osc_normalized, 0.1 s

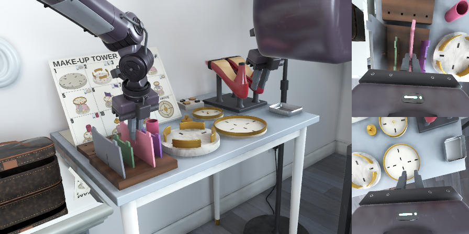R 386 -156 152, 34 -3 -94, -9 -100 0, 20. L 401 276 88, 32 -2 -95, 9 -100 5, 6. Base. Camera -330 567 389, 82 -47 -32, -51 -86 -6

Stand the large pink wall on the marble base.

[0.000, 0.000, 0.000, 0.000, 0.000, 0.000, 0.64, 0.000, 0.000, 0.000, 0.000, 0.000, 0.000, 0.99, 0.000, 0.000, 0.000]
